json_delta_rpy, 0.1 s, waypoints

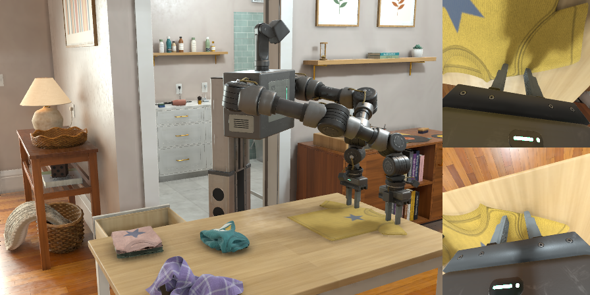R 644 -94 814, 0 0 -100, 86 -51 0, 34. L 463 12 814, 0 0 -100, -86 52 0, 34. Base. Camera 962 -1828 1445, -51 83 -21, 85 52 -1

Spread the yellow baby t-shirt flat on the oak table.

{"right": {"position": {"x": 0.1, "y": -0.5, "z": -4.0}, "rotation": {"roll": 0.0, "pitch": -0.3, "yaw": 0.2}, "grip": 0.26}, "left": {"position": {"x": 0.2, "y": 0.0, "z": -3.2}, "rotation": {"roll": -0.4, "pitch": 0.5, "yaw": -0.2}, "grip": 0.25}}
